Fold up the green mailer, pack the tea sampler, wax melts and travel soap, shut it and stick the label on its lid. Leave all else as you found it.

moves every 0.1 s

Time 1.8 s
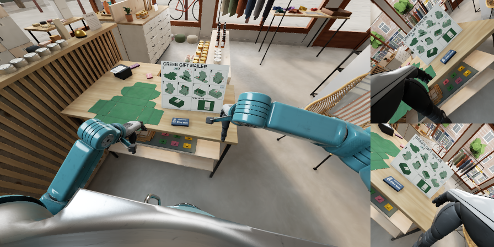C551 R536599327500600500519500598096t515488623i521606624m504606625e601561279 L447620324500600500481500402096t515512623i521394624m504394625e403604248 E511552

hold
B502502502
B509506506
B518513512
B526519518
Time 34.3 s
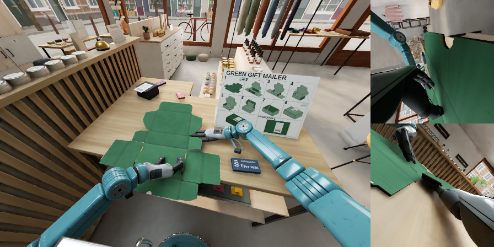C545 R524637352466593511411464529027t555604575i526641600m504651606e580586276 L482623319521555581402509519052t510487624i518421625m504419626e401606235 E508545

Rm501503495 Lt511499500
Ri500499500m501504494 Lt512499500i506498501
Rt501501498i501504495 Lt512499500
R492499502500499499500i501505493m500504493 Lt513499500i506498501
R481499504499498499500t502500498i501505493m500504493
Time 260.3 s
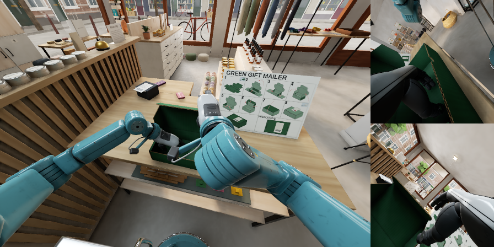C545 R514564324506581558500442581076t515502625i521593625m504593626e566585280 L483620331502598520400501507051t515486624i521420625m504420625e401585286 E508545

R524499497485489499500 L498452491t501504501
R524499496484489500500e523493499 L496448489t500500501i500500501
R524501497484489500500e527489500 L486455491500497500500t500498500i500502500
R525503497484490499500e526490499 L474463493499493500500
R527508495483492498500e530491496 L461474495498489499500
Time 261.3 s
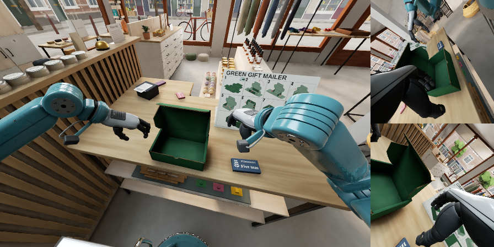C545 R543581317510599512488489599078t515501625i521593625m504594626e599576272 L450589326499599517404503474052t515487624i521420625m504420625e375564272 E508545

R527544493494513491500e525491485 L470481509497482499500
R527545494494513491500e515502485 L482479514497482499500
R527545494494513491500e507509485 L491478518498481499500
R525542494494512491500 L495478519498481498500
R516526496497508494500 L498477519498481498500
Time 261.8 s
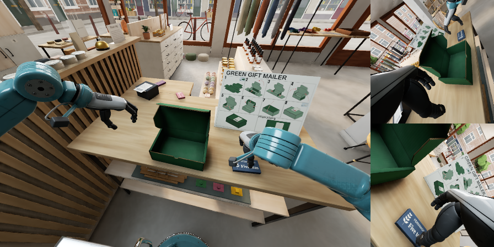C545 R557603313527596497510500600078t515501625i521593625m504594626e607576264 L442578333497599512418504443052t515487624i521420625m504420625e372558272 E508545

L499477520498482498500
R500501500 L499477520498482499500
L499477520498481499500
R500500500 L499477520498481498500
L499477520498481498500
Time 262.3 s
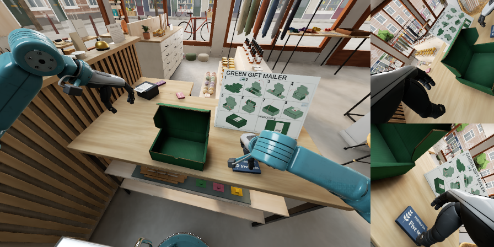C545 R558604313528596497511500599078t515501625i521593625m504594626e607577263 L441565344497600506442504419052t515487624i521420625m504420625e380558283 E508545

L498477519498481499500
L499477519498482499500
L499477519498482498500
L499477520498482498500
L498477520498481499500e516480518
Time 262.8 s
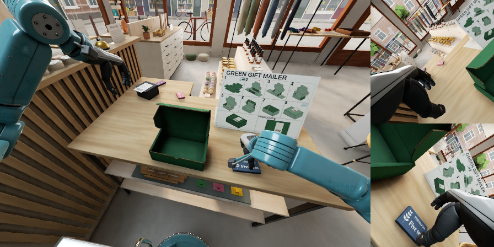C545 R558604313528596497511500599078t515501625i521593625m504594626e607577263 L441553354499600501472501404052t515487624i521420625m504420625e389552295 E508545

L499478518498482499500e513477514
L499486511499489499500e506483507
Le502494502
hold
hold
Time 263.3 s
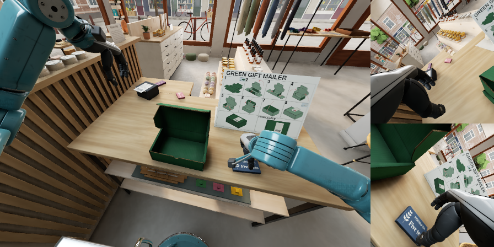C545 R557604313528596497511500599078t515501625i521593625m504594626e607577263 L441548358500600500486500401052t515487624i521420625m504420625e393546299 E508545

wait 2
L500500500
R500499499 L500500499
hold
L499500499
hold
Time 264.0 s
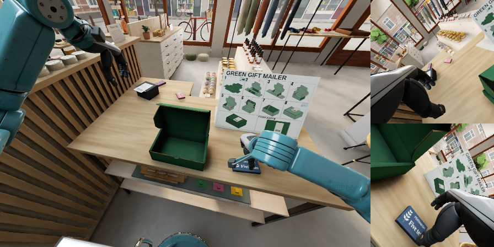C545 R558604313528596497511500599078t515501625i521593625m504594626e607577263 L440548357500600500486500401052t515487624i521420625m504420625e392546299 E508545

L500500500
hold
R503506499
R506517499
R509524499
R508526499499500500500
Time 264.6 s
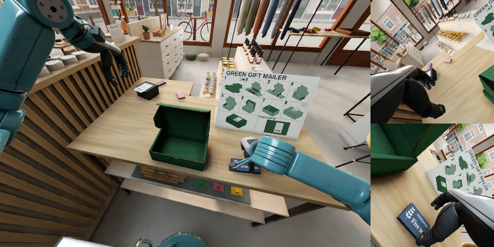C545 R560610313528596497511500599078t515501625i521593625m504594626e609579260 L440548357500600500486500401052t515487624i521420625m504420625e392546299 E508545

R506524499
R503521499
R501519499
R500519500
R500514500
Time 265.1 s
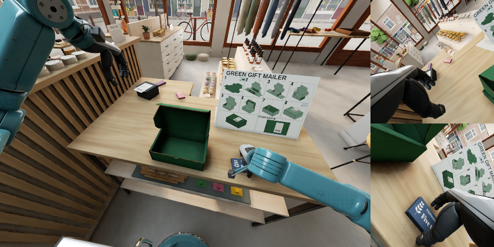C545 R561621313528596496511500599078t515501625i521593625m504594626e610582255 L440548357500600500485500401052t515487624i521420625m504420625e392546299 E508545

R500507500
hold
hold
Rt501503500i500495500m500495500
hold
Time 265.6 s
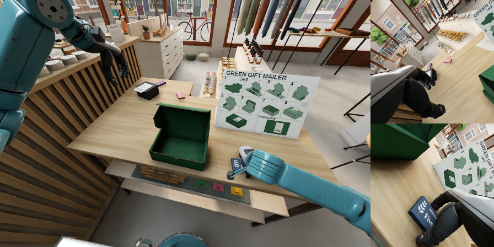C545 R561623313528596497511500599075t515502625i521592625m504591626e610582254 L440548357500600500485500401052t515487624i521420625m504420625e392546299 E508545

Rt500504500
Rt500503500i500495500m500495500
Rt500504500i501495500m500495500
Ri501494500m500495500
Rt500503500i500494501m500495500
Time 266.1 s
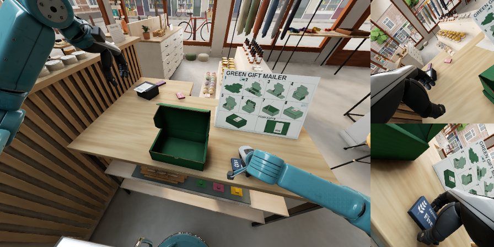C545 R561623313528596497511500599064t515507625i521586625m504584626e610582254 L440548357500600500486500401052t515487624i521420625m504420625e392546299 E508545

Rt500503500i500494501m500495500
Rt500504500i500495500m500495500
Ri500497500m500494500
Rt500504500i500496500m500494500
Rt500499500i500495500m500499500
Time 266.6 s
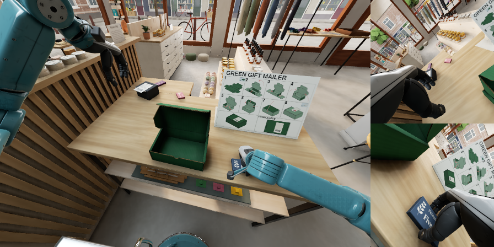C545 R561623313528596497511500599056t515510625i521583626m504578626e610582254 L440548357500600500486500401052t515487624i521420625m504420625e392546299 E508545

Ri500496500
Ri500496500
Ri500495500
hold
Ri501495500
Ri501494500
hold
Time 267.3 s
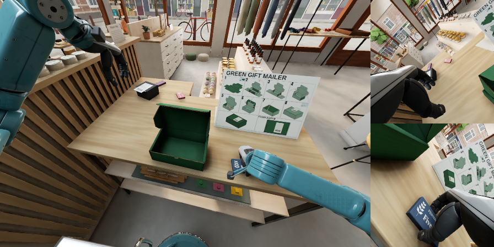C545 R561623313528596497511500599055t515508625i521578626m504578626e610582254 L440548357500600500486500401052t515487624i521420625m504420625e392546299 E508545

Rt500501500i500498500m500498500
Rt500506500i500497499m500497499
Rt500510500i500494499m500496499
Rt500512499i500493499
hold
Rt501511499i500492499m500495499
Ri500491499
hold
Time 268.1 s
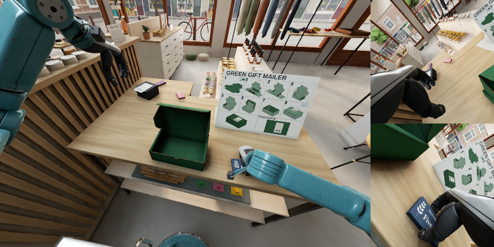C545 R561623313528596497511500599052t515510624i521577626m504577625e610582254 L440548357500600500486500401052t515487624i521420625m504420625e392546299 E508545

hold
R500488499
R500474499e503490509
R498468500500496500500
R495472499500491500500
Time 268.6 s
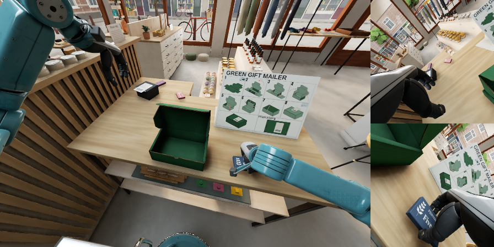C545 R561614312528596497509500600051t516510624i521576626m504576625e611579257 L440548357500600500486500401052t515487624i521420625m504420625e392546299 E508545

R492481497500486500500
R490489497500483500500
R490494496500481500500 L500500500
R491495496500481500500
R490495496500482500500
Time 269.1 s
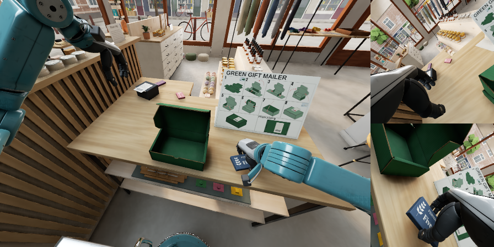C545 R557608311528596505482500598051t516510624i521576626m504576625e614574255 L440548357500600500485500401052t515487624i521420625m504420625e392546299 E508545

R490495497500482500500
R490496497500481500500
R491496496500481501500
R490495496500482501500
R490495496500482500500
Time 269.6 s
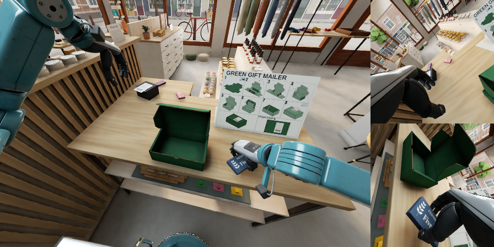C545 R551605309524596515448500585051t516510624i521576626m504576625e618571252 L440548357500600500485500401052t515487624i521420625m504420625e392546299 E508545

R490495497500482500500e506489498
R491495497500481500500
R491495497500481500500
R491496496499482501500
R491496496499482501500
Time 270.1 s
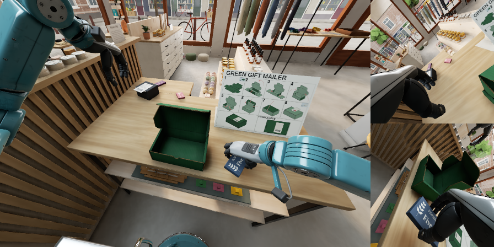C545 R546603308518596521422500563051t516510624i521576626m504576625e621566252 L440548357500600500485500401052t515487624i521420625m504420625e392546299 E508545

R491495497500482500500
R491495497500482500500
R490495497500481500500
R491495497500481500500
R491495497500483500500
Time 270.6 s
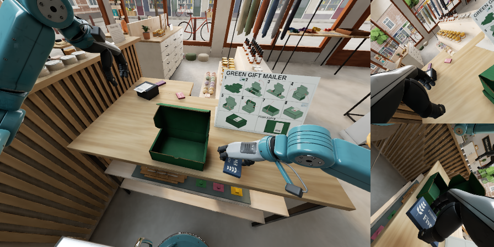C545 R540601307510596526406500533051t516510624i521576626m504576625e621563253 L440548357500600500486500401052t515487624i521420625m504420625e392546299 E508545

R494497498500489500500
hold
hold
hold
R480501507
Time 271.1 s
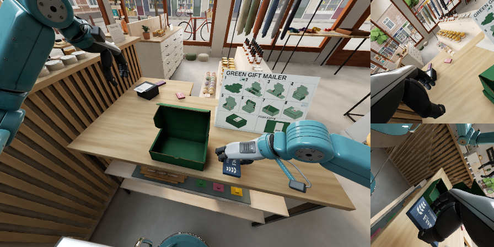C545 R539600306507596527403500524051t516510624i521576626m504576625e621563254 L440548357500600500486500401052t515487624i521420625m504420625e392546299 E508545

R460502515
R449501519
R450500519500500500500
R452501519e458505537
R454501521
